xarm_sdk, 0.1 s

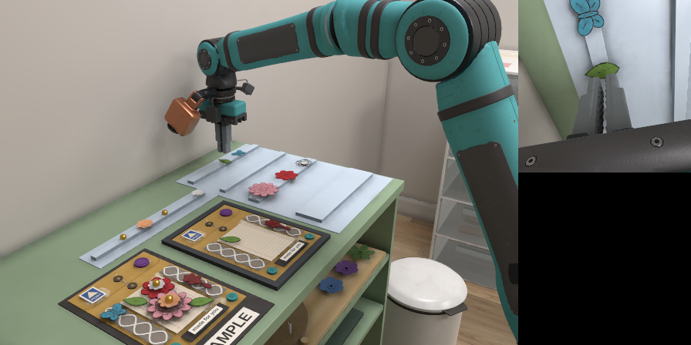R 822 -333 41, 0 1 -100, -98 18 0, 5. Camera 290 671 494, 36 -83 -42, -92 -39 -2
arm.set_servo_cartesian([822.3, -332.7, 41.2, 179.8, 0.4, -100.2])
arm.set_gripper_position(40)

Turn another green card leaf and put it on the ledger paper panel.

arm.set_servo_cartesian([824.3, -335.5, 39.4, 180.0, 0.3, -100.8])
arm.set_gripper_position(59)
